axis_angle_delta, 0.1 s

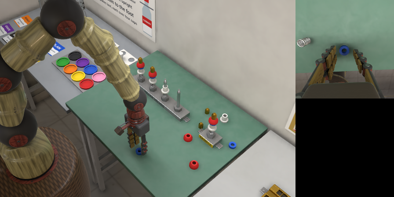R 405 -132 43, 1 0 -100, -1 -100 0, 47. Base. Camera -88 -809 1203, 43 53 -73, 76 -65 -3

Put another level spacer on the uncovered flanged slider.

position: 0.1 0.1 -1.4; gripper: 0.7
